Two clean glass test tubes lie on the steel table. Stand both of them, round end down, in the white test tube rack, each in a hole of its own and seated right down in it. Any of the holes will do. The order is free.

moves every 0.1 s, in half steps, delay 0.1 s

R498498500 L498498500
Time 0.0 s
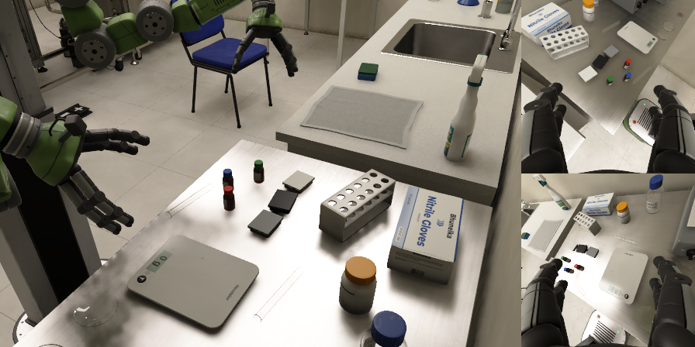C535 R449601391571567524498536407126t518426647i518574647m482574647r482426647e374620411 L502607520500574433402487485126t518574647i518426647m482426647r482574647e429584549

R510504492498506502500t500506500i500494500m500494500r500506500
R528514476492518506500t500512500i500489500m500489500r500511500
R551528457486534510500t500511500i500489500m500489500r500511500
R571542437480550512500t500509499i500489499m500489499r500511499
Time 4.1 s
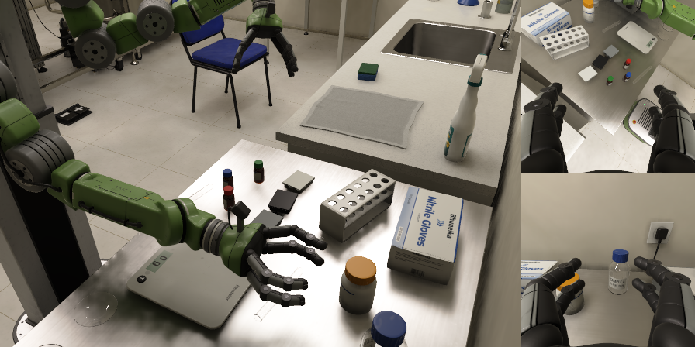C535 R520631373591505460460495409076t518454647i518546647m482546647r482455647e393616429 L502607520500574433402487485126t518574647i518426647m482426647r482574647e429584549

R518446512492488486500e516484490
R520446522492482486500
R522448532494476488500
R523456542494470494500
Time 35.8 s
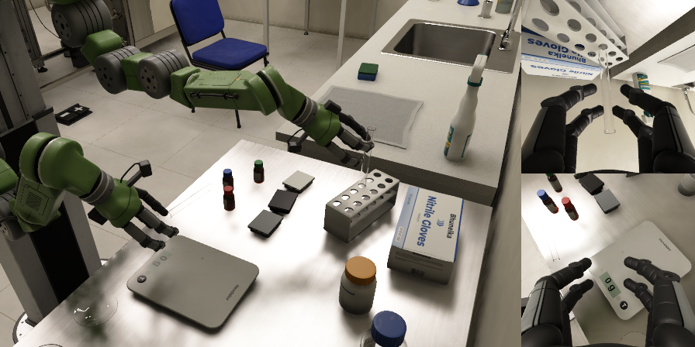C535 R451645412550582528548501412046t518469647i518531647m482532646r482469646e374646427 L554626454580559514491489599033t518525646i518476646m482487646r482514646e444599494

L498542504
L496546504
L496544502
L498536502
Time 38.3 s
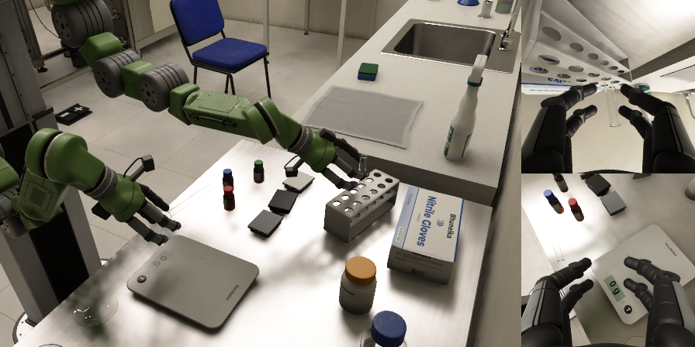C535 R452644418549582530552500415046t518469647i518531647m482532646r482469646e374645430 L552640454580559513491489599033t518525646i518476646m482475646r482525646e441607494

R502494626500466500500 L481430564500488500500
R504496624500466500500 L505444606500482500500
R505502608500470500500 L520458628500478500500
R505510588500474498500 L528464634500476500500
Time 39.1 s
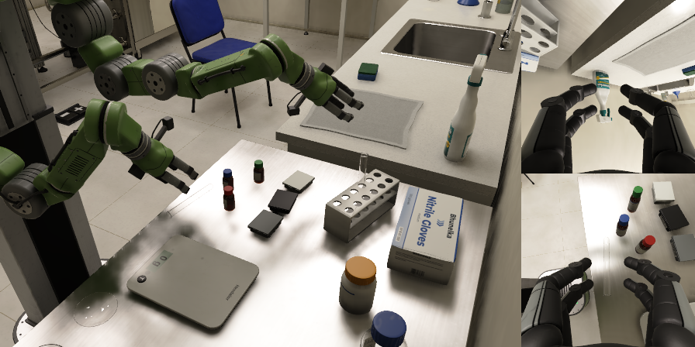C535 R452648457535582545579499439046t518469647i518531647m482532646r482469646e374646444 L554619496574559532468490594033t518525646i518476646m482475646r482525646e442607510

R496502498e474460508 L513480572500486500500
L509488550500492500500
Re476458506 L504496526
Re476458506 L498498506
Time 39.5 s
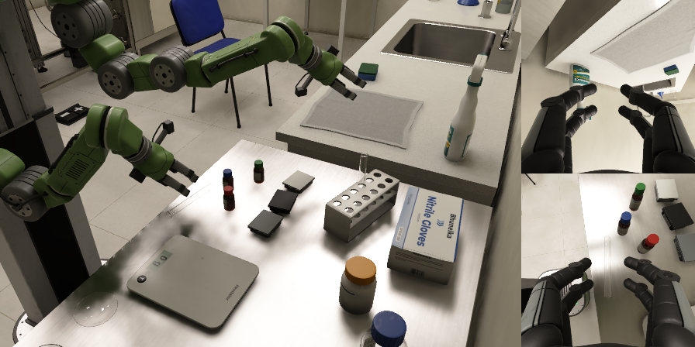C535 R452649457535582545580500440046t518469647i518531647m482532646r482469646e373647444 L557614513570559539459489590033t518525646i518476646m482475646r482525646e445604515

Re476458506
Re476458508
Re476458508
Re476458508
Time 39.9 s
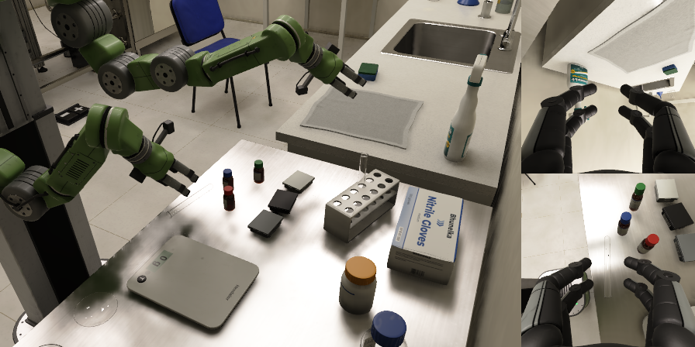C535 R452649457535582546580500440046t518469647i518531647m482532646r482469646e373647444 L557614513570559539459489590033t518525646i518476646m482475646r482525646e445604516

hold
R496500498
Re474458508
R498498498 L496496498
hold
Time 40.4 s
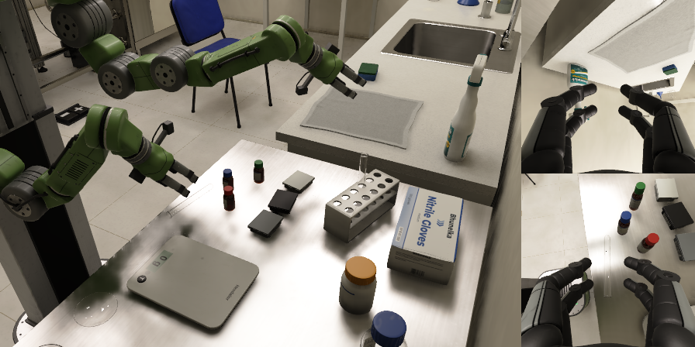C535 R452649457535582546580500440046t518469647i518531647m482532646r482469646e373647444 L557614513570559539459489590033t518525646i518476646m482475646r482525646e445604516

L498498500500498500500
R496508502t500506500i500494500m500495500r500505500
R496526502t500512500i500488500m500489500r500511500
R496542502t500513500i500488500m500488500r500512500
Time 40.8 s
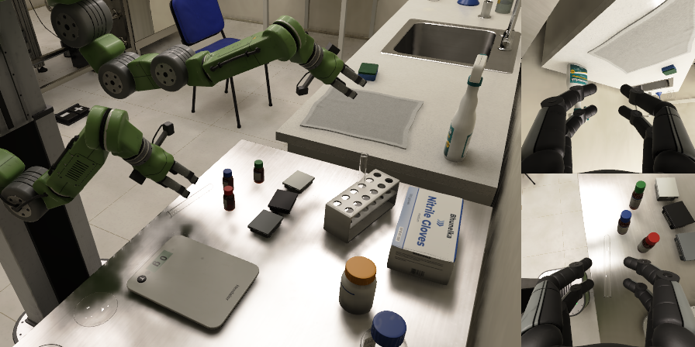C535 R452651457535582546580500440041t518472647i518529647m482530646r482470646e373648444 L557615513570559540458489590033t518525646i518476646m482475646r482525646e446604515

R496548500500502500500t500506499i500494499m500489500r500511500
R496546500t500504499i500495499m500495500r500505500
R496536500i500498500m500499500r500501500
R496526500t500507498i500491497m500494497r500506497
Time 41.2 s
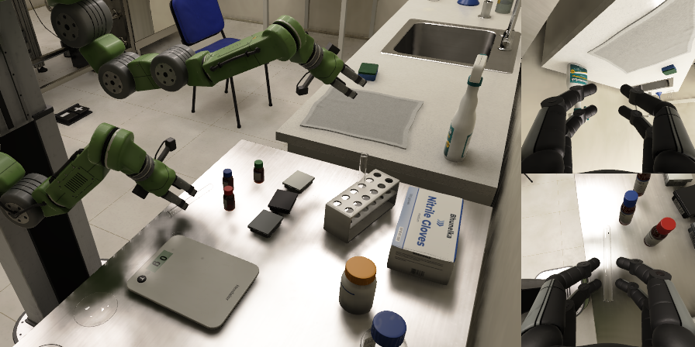C535 R452661457535582545579500439022t518482646i518519646m482518646r482482646e369653445 L557614513570559540458489590033t518525646i518476646m482475646r482525646e446604515

R498516500t500501500i500499500m500498500r500501500
R498508500t500504499i500494498m500493498r500508498
Rt500508497i500487495m500486495r500515495
R496500500t500498501i500502501m500502501r500498501
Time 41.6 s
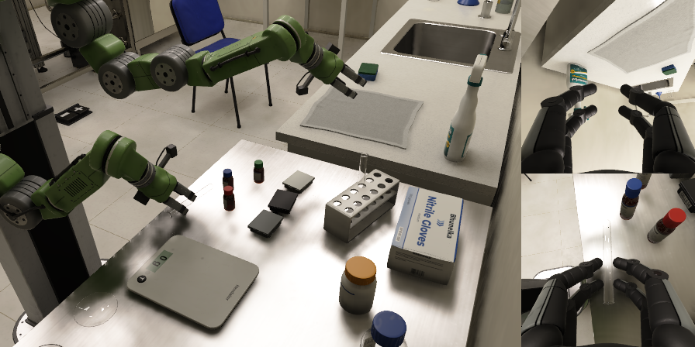C535 R452664457535582545579500439012t518486645i518514645m482515645r482486645e367655445 L557614513570559540458489590033t518525646i518476646m482475646r482525646e446604515

hold
Ri500509504m500504502r500495502
hold
Rm500501500r500499500
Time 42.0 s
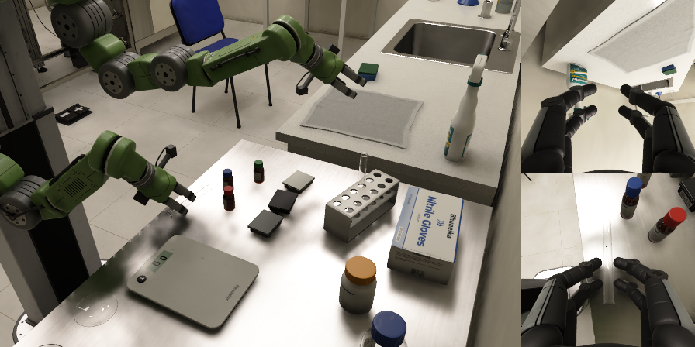C535 R452664457535582545579500439017t518484646i518516646m482517647r482483647e367655445 L557614513570559540458489590033t518525646i518476646m482475646r482525646e446604515

R498500500
R498504500m500499500r500501500
R498504500
hold
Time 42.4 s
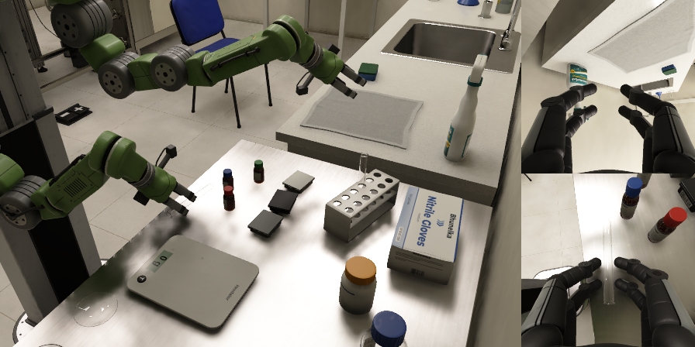C535 R452664457535582545579500439017t518483647i518517647m482518647r482482647e367655445 L557614513570559540458489590033t518525646i518476646m482475646r482525646e446604515

hold
Rt500492500i500508500m500491500r500510500
Rm500479491r500521491
Rm500481491r500519491
Rm499485492r499514492
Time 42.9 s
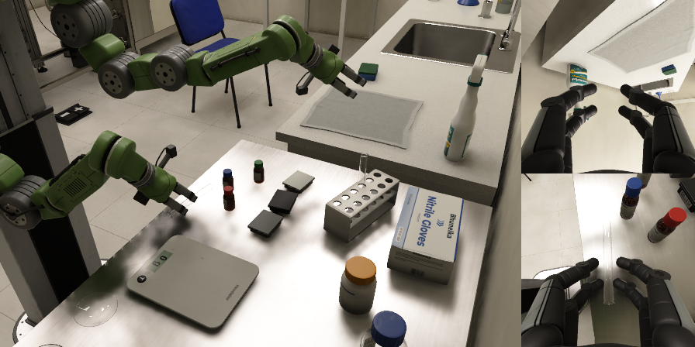C535 R452664457535582545579500439028t518478647i518521647m482514647r482486647e367655445 L557614513570559540458489590033t518525646i518476646m482475646r482525646e446604515

Rm499485493r499514493
Rm499485494r499514494
Rm499486494r499514494
Rm499486494r499514494
Rm499485494r499514494
Rm499485494r499514494
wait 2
R498492500
R498478500
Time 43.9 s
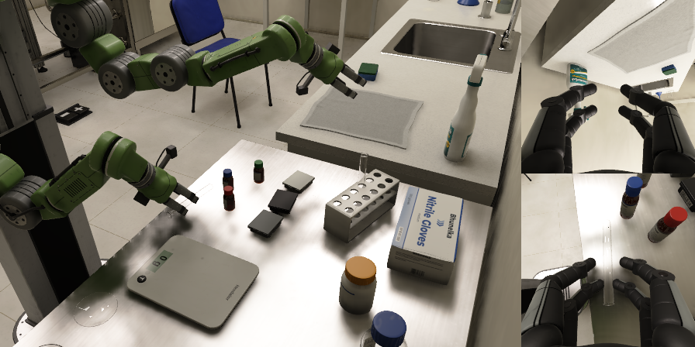C535 R452665457535582545579500439033t518475647i518524647m482513645r482487645e367655445 L557614513570559540458489590033t518525646i518476646m482475646r482525646e446604515

R498454500
R498432500
R508406498494494498500
R522388496486488496500
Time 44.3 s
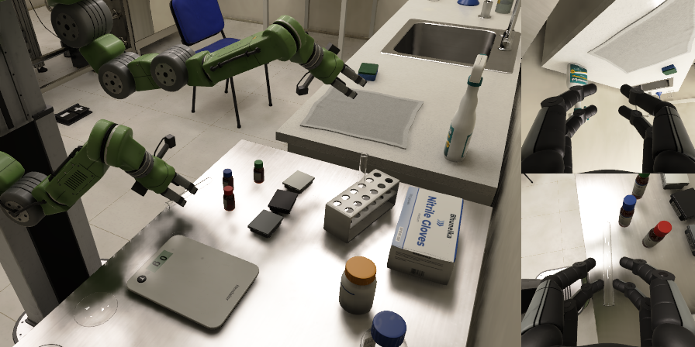C535 R452656457535582545579500439033t518475647i518524647m482513645r482487645e370651445 L557614513570559540458489590033t518525646i518476646m482475646r482525646e446604515

R546392493472476492500
R568410489460466487500
R578434485454460483500
R582450483452458483500e574434513 Le502500498
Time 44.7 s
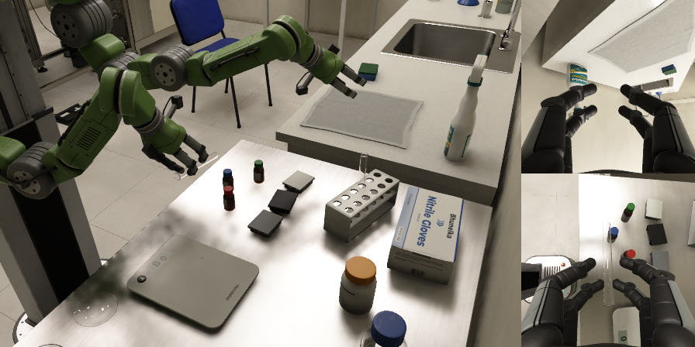C535 R462634455533588535588485455033t518475647i518525647m482513645r482487645e384629445 L557614513570559540458489590033t518525646i518476646m482475646r482525646e446604515

R584458483450458483500e570448517
R582462485450458481500e568464521 Le504500498
R582466485450458481500
R582468483450458481500
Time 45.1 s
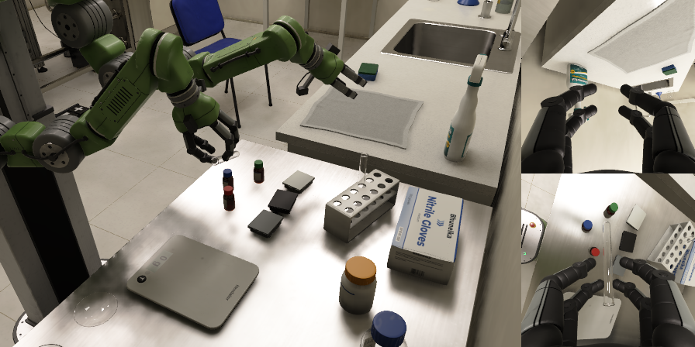C535 R481625451536593513593465494033t518475647i518525647m482513645r482487645e399617448 L557615513570559540458489590033t518525646i518476646m482475646r482525646e446605515

R582472483448458479500e546484521
R582478483448458479500
R582482481448456479500
R580484481450456481500
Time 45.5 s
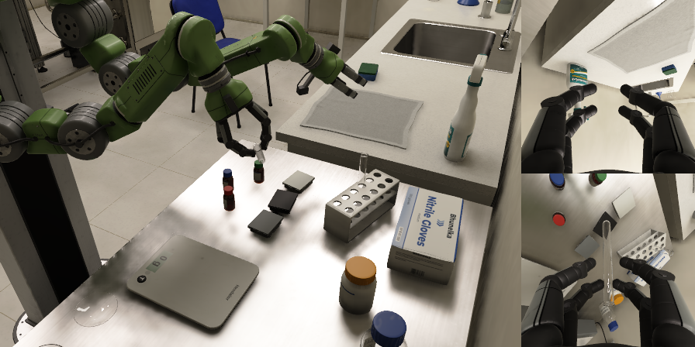C535 R500620448546588493583459537033t518475647i518525647m482513645r482487645e410612453 L557614513570559540458489590033t518525646i518476646m482475646r482525646e446604516

R580488481450458481500
R582492481448458479500
R582496479448456479500
R580498479450458481500
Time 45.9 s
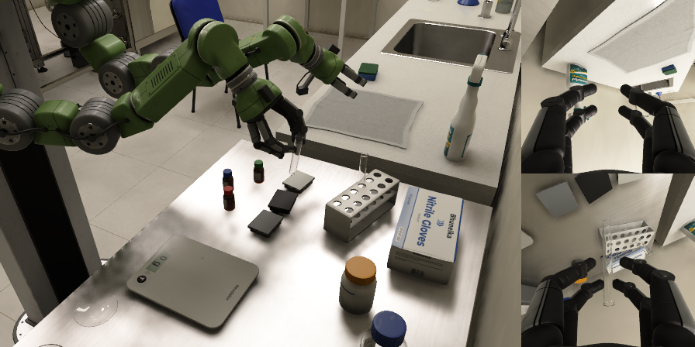C535 R519617444561576480560471574033t518475647i518525647m482513645r482487645e415611455 L557614513570559540458489590033t518525646i518476646m482475646r482525646e446604516

R570500479454462481500
R558506483462468483500
R538518489474478488500
R520524492484488492500
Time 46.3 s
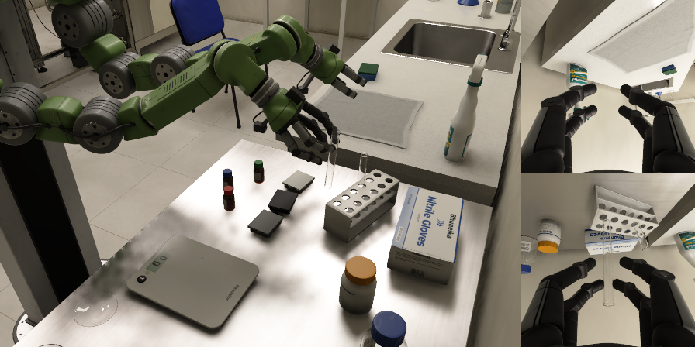C535 R535618441575562477534493594033t518475647i518525647m482513645r482487645e417610454 L557614513570559540458489590033t518525646i518476646m482475646r482525646e446604516

R506520494492494496500
R498508498
hold
hold
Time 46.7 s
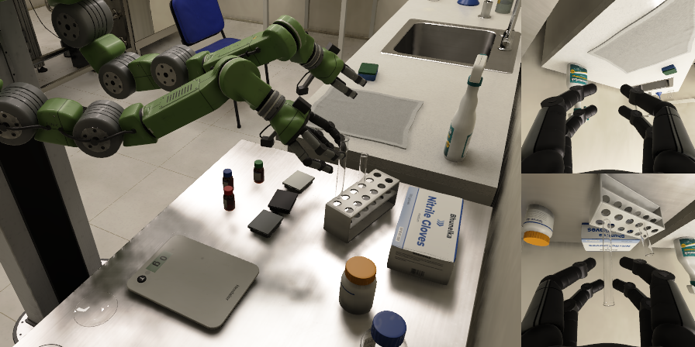C535 R538622440578558477529498596033t518475647i518525647m482513645r482487645e416612454 L557614513570559540458489590033t518525646i518476646m482475646r482525646e446604516

hold
hold
R496502498500500502500
R496506498502500504500
R496512498502500504500
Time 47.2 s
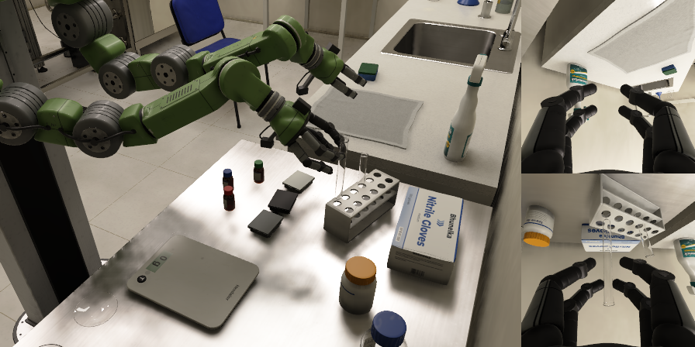C535 R538622440578558478529499596033t518475647i518525647m482513645r482487645e416612454 L557614513570559540458489590033t518525646i518476646m482475646r482525646e446604516

R496520498
R496530500
R496536500
R496542498
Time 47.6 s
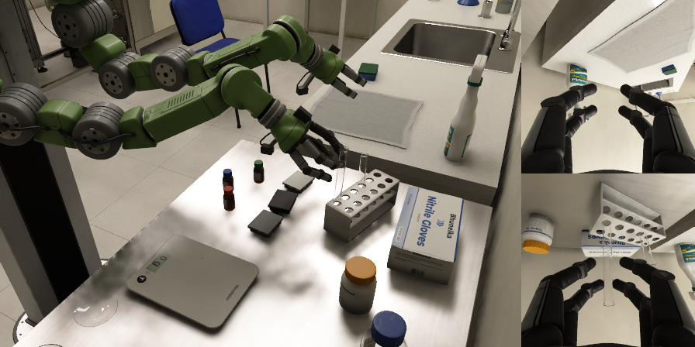C535 R538628440577560478529498596033t518475647i518525647m482513645r482487645e416613453 L557614513570559540458489590033t518525646i518476646m482475646r482525646e446604516

R496544498
R496542500
R496538500
R496530500
